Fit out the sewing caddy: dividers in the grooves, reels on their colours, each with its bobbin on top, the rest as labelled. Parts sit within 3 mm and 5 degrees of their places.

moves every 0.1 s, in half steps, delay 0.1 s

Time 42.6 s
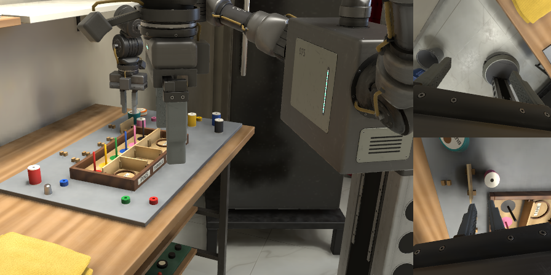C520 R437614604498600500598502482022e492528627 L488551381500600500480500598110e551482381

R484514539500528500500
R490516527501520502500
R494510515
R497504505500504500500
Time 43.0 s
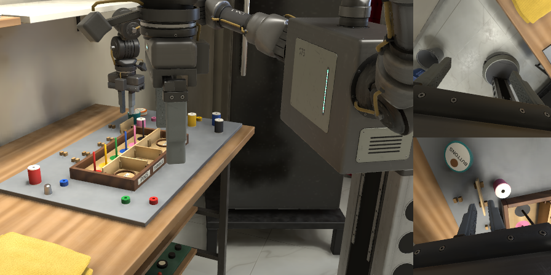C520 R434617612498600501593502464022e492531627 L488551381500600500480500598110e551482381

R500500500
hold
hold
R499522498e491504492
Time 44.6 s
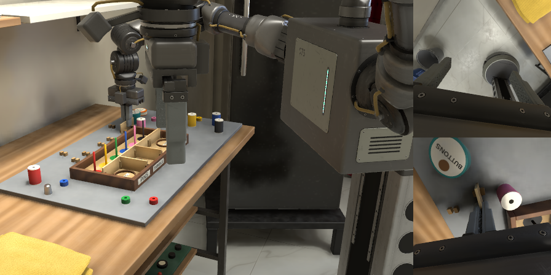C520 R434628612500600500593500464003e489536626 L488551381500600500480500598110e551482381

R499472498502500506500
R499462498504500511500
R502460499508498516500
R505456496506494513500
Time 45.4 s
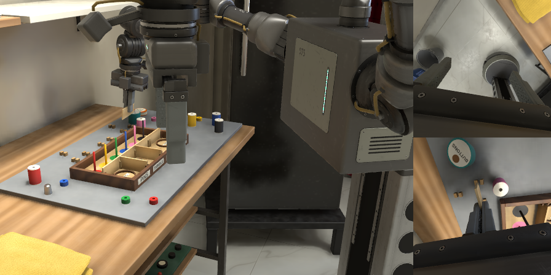C520 R436613609490599504596510474003e495529631 L488551381500600500480500598110e551482381

R528472463503462495500
R528480463503460495500
R528486463501460496500
R529490461501462496500
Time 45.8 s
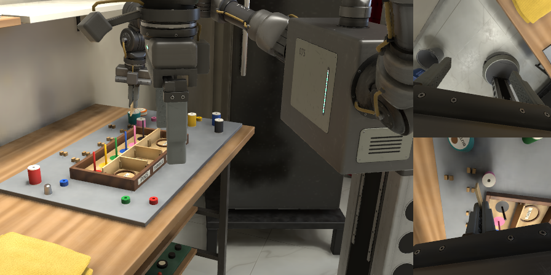C520 R442608600492600503600508505003e497524630 L488551381500600500480500598110e551482381

R530492463501462496500
R530494463501460496500
R528496463501460497500
R527498461501462497500e497486491
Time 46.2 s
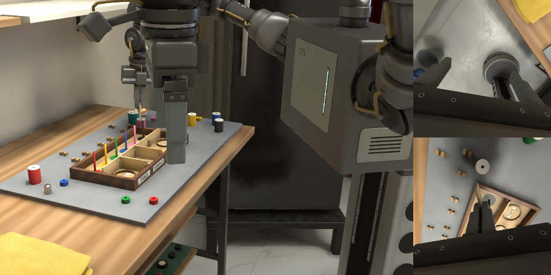C520 R448607593494600502595505532003e497523630 L488551381500600500480500598110e551482381

R527498461501462497500
R528500463501462496500
R528502463501462496500
R528504463501462496500
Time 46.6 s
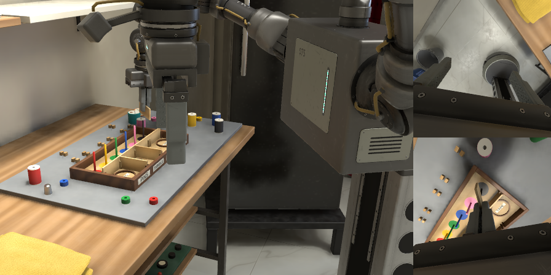C520 R453606586495600502585503553003e496521628 L488551381500600500480500598110e551482381

R528506463501462496500
R530508463499462496500
R530508463499462498500
R528510463499460498500
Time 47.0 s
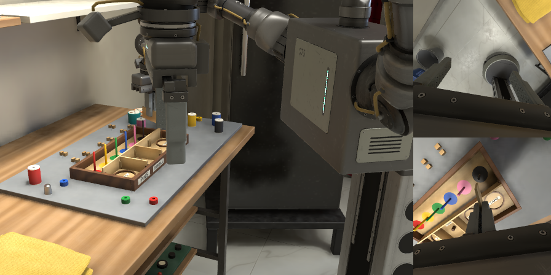C520 R460608577497600501565501576003e493520625 L488551381500600500480500598110e551482381

R528514463499462498500e484496478
R528520463499462496500e484496478
R525522466499464496500
R519528475499472498500
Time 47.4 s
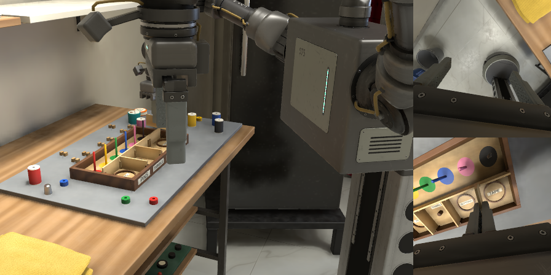C520 R464611571499600500545500590003e491520622 L488551381500600500480500598110e551482381

R513528483499482498500
R508520491
R503508497500498500500
R500500500
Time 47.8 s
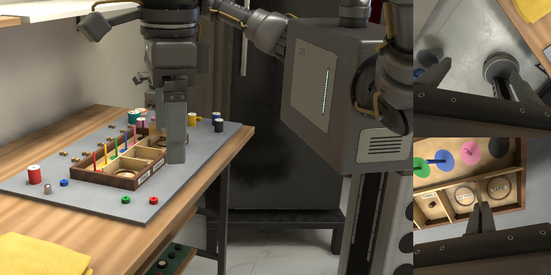C520 R467616568500600500534500594003e488522619 L488551381500600500480500598110e551482381

hold
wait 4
R501500502
hold
hold
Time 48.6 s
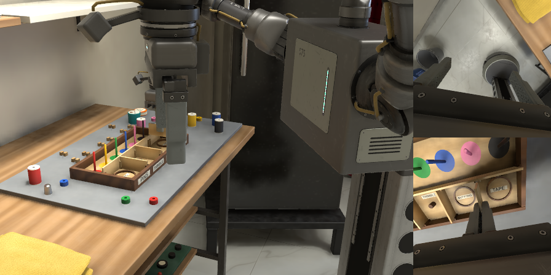C520 R467616568500600500534500594003e488522619 L488551381500600500480500598110e551482381

hold
R500502500
R501504497
R501508497
R500512500
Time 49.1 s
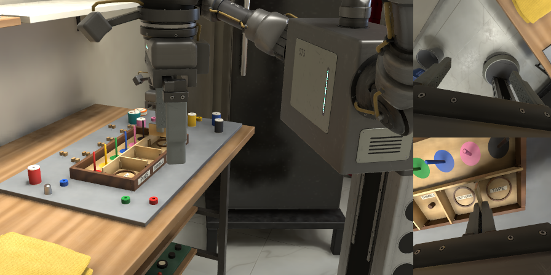C520 R467616568500600500534500594003e488522619 L488551381500600500480500598110e551482381

R498514501
R498512501
R498512501
R500512500
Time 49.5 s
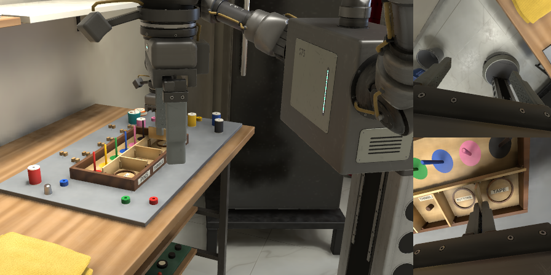C520 R466619568500600500534500594003e487524619 L488551381500600500480500598110e551482381

R500514500
R500514500
R500520500
R502526499
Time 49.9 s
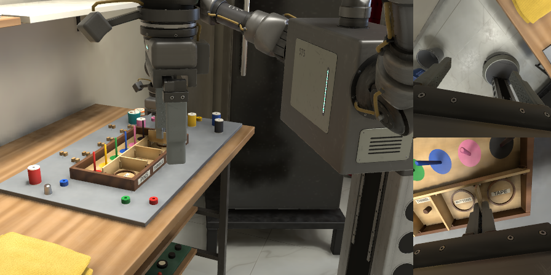C520 R466621568500600500534500594003e486526619 L488551381500600500480500598110e551482381

R502524499
R500516500
hold
hold
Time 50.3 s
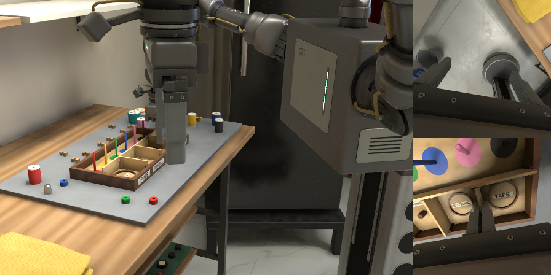C520 R466626568500600500534500594003e485528618 L488551381500600500480500598110e551482381

hold
hold
R500502500500500500511
hold
hold
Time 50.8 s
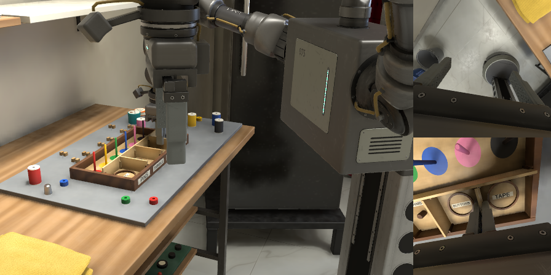C520 R466626568500600500534500594003e485528618 L488551381500600500480500598110e551482381

hold
hold
hold
R500490500
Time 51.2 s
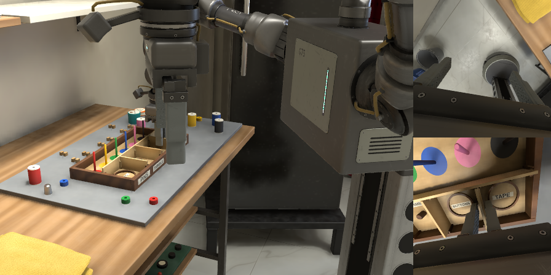C520 R466626568500600500534500594014e485529618 L488551381500600500480500598110e551482381

R500472500
R500460500
R503460501e512472504
R503470501e509478503
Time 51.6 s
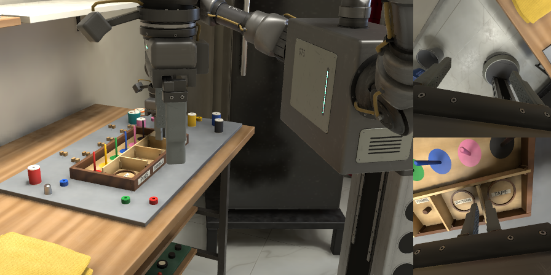C520 R466620568500600500534500594014e487525619 L488551381500600500480500598110e551482381

R500486500e504488501
hold
hold
hold
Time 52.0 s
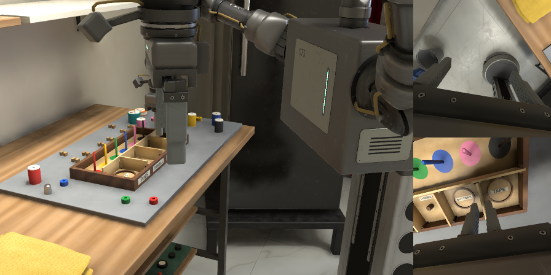C520 R466618568500600500534500594014e487523619 L488551381500600500480500598110e551482381

hold
hold
B500500494
B500500479
R501500502 L499500503 B500500460
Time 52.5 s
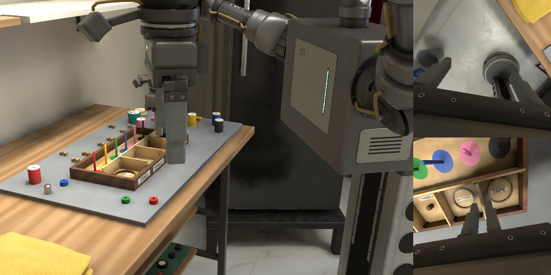C520 R467618568500600500535500594014e488523619 L488551381500600500481500598110e550482382

B500500445
L496498508 B500500438
R501500504 B500500437
B500500443
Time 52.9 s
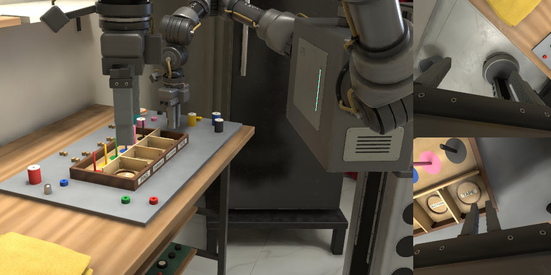C520 R479618588500600500550500587014e511523637 L468551401500600500497500600110e528482392

B500500456
L503500497 B500500475
R499498496 L503500495
L502500493
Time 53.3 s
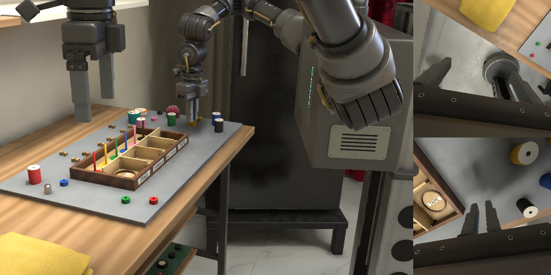C520 R489618600500600500559500581014e524523643 L458550415500600500508500600110e518482397

hold
R499500498
hold
hold
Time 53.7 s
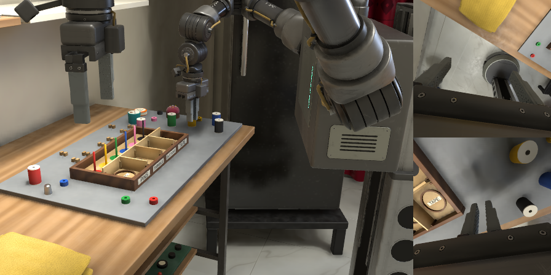C520 R489618599500600500559500581014e523523643 L458551414500600500508500600110e518482397

hold
R500500500
hold
hold
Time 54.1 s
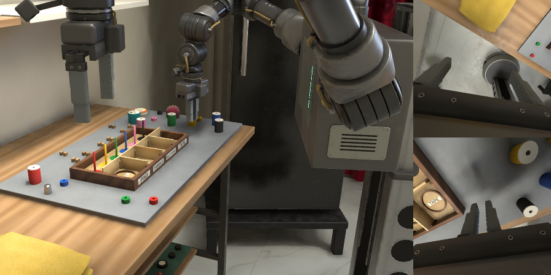C520 R489618599500600500559500581014e523523643 L458551414500600500508500600110e519482397

R515494508500500500534
R532488519
R555486530
R570490540
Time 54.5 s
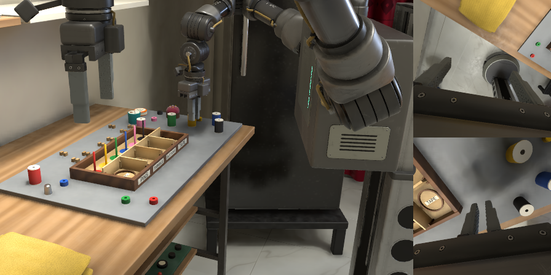C520 R492616602500600500559500581026e529523647 L458551414500600500508500600110e518482397

R578494543
R574498545
R558504535
R539506523
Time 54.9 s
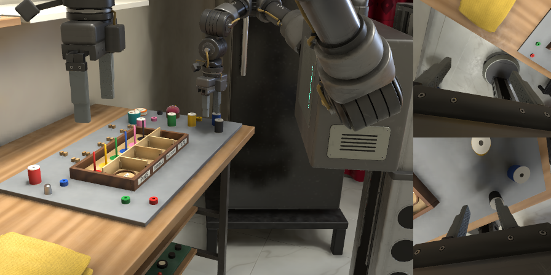C520 R507615611499600500559500581048e544528656 L458550414500600500508500600110e518482397

R520506510499500498500
hold
hold
hold
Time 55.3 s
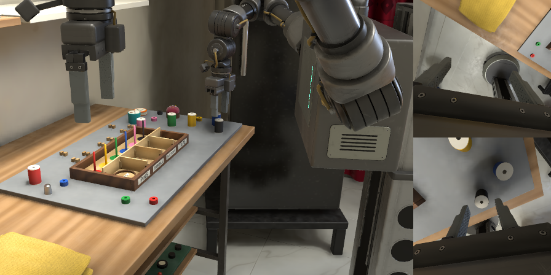C520 R511616613500600500559500581048e547529658 L458551414500600500508500600110e518482397

R500518500e493502498
R500538500e486510496
R499546498
R499540498
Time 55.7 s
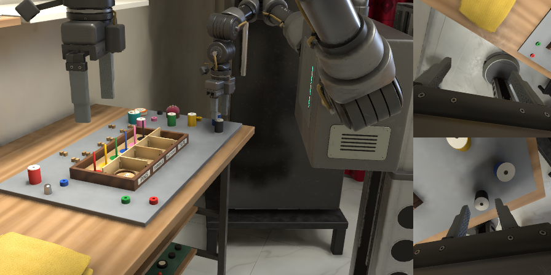C520 R511621613500600500559500581048e544531657 L458551414500600500508500600110e519482397

R500524500
hold
hold
R500498500501500502460
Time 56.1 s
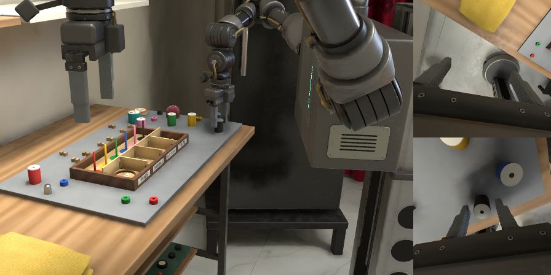C520 R511626612500600500559500581048e544533657 L458551414500600500508500600110e518482397

R500498500500500500460
R500500500500500500460
hold
R500500500500500500468
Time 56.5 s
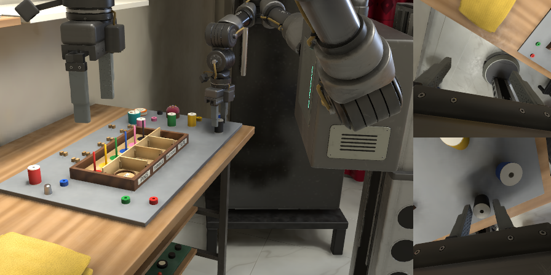C520 R511625612500600500559500581027e544533657 L458551414500600500508500600110e518482397

hold
R500498500
R500492500
R497484499
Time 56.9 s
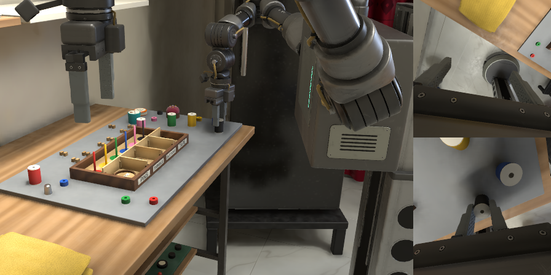C520 R511625613500600500559500581027e544532657 L458551414500600500508500600110e518482397

R480474490
R458466481
R429462471
R410460465e431456452
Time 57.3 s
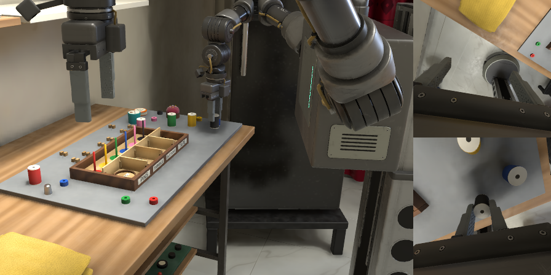C520 R505620610500600500559500581027e541529655 L458550414500600500508500600110e518482397

R402462459e426456445
R399464458e427462440
R399468458e428472438
R397470459e431476435
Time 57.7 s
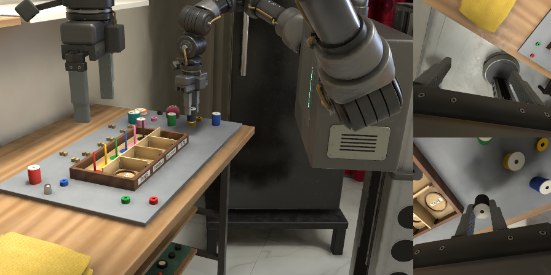C520 R486612602501600500559500581027e526521645 L458551414500600500508500600110e519482397

R397474459e435480431
R399476458
R400480460
R407484462
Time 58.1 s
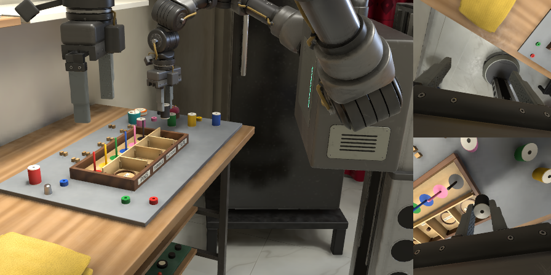C520 R462606592501600500559500581027e509517626 L458551414500600500508500600110e519482397

R425496471
R449506479
R474506492
R493502498
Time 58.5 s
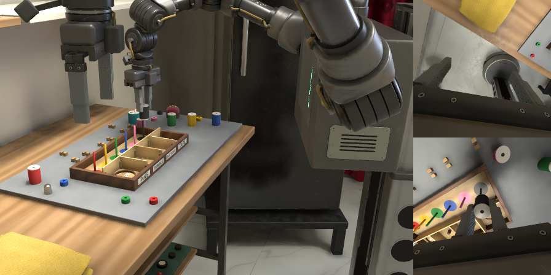C520 R451606588500600500559500581027e502518617 L458551414500600500508500600110e519482397

hold
hold
hold
R498502501
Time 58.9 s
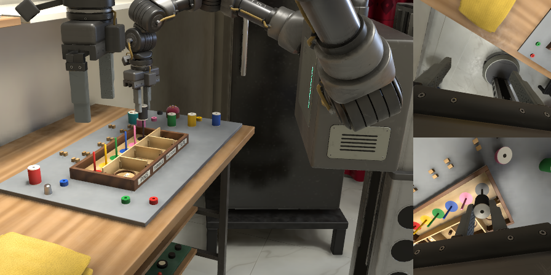C520 R451607588500600500559500581027e502518617 L458551414500600500508500600110e519482397

R499506503
R501514502
R501524502
R501546502
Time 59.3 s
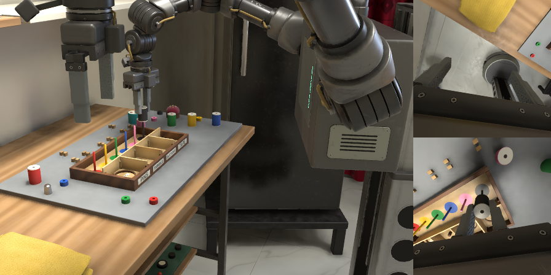C520 R450609588500600500559500581027e501519617 L458551414500600500508500600110e519482397

R500566500
R500570500e487538500
R500558500
R500534500
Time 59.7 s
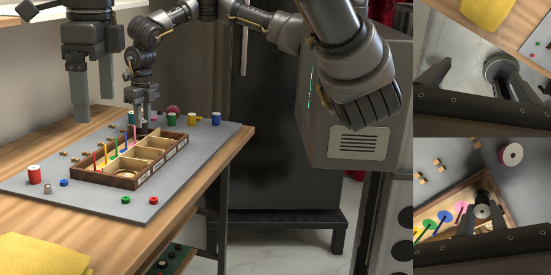C520 R450622588500600500559500581027e499527617 L458551414500600500508500600110e519483397

hold
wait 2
R500502500500500500510
hold
hold
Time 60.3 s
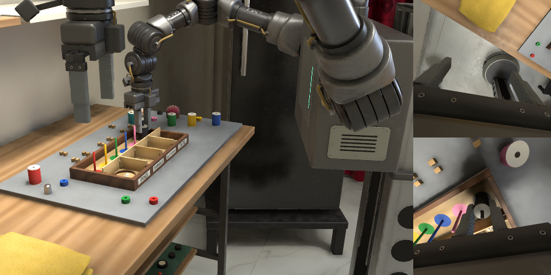C520 R450623588500600500559500581027e498528617 L458551414500600500508500600110e519483397

hold
R500496500
R502474499
R502450499
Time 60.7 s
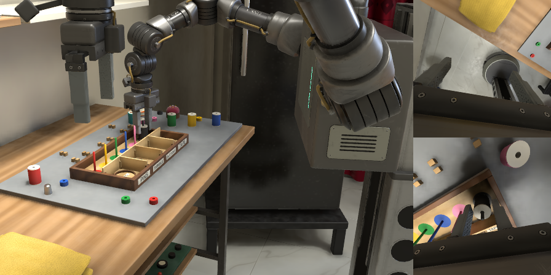C520 R450624588500600500559500581037e498528617 L458551414500600500508500600110e519483397

R500434500
R500432506500500500503
R503450528
R507476557
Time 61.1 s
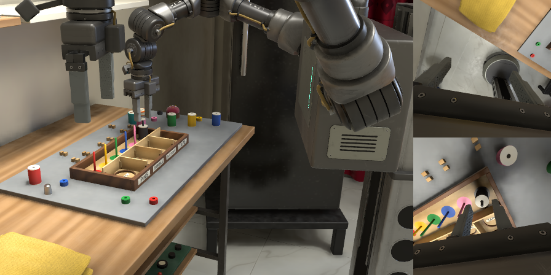C520 R450612588500600500559500581037e501521617 L458551414500600500508500600110e519483397

R509496588
R509504609e536500549
R512510616e536504549
R511514614e533516548
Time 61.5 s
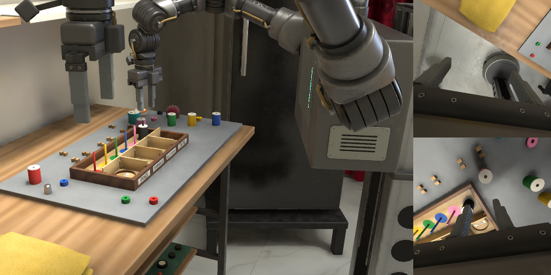C520 R452610607500600500559500581040e508520628 L458550414500600500508500600110e518482397

R512516616e531526547
R512518616e526528540
R512520616e521524531
R511522614e515530527
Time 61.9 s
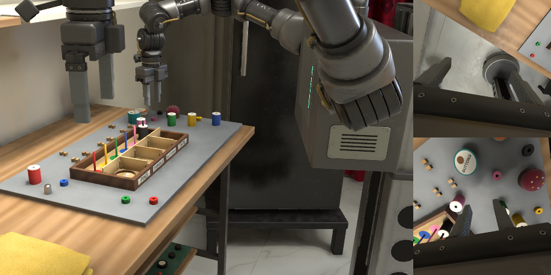C520 R454613631500600499559500581040e514525636 L458551414500600500508500600110e519483397

R511526613e510536522
R509530602
R506530580
R504528556e495536504
